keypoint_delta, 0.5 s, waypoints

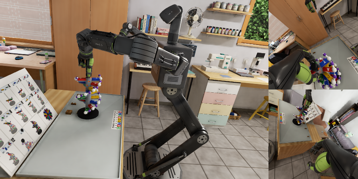R -109 239 1386, 0 100 0, -67 0 -74, 32, tips 15 23 124, 24 70 126, 6 70 125, -10 40 66, -21 39 60. L -213 287 877, 1 100 -1, 25 -1 -97, 39, tips 15 -20 124, 24 -73 125, 6 -74 125, -10 -41 63, -22 -40 56. Base. Camera 547, 4 37 93, 99 -11 0

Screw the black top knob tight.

R500500500502500503496500497t500500500i500501500r500500500l500500500 L501499502534501531462500475t500500500i500500500m500501500r500500503l501501503
